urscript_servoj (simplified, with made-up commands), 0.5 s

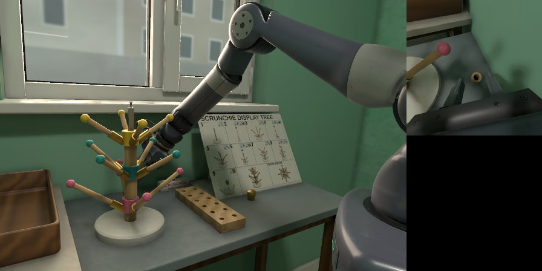R joints 17 73 55 52 34 66, 742 -109 84, 55 30 -78, 74 -60 30, 46. Torso joints 528. Camera 178 498 357, 47 -87 -17, -87 -48 5
servoj([0.3036, 1.2697, 0.9632, 0.9103, 0.6011, 1.1548])
rq_move(147)
set_torso([0.528])

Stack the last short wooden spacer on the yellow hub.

servoj([0.2939, 1.3505, 0.9653, 1.2540, 0.4726, 1.3877])
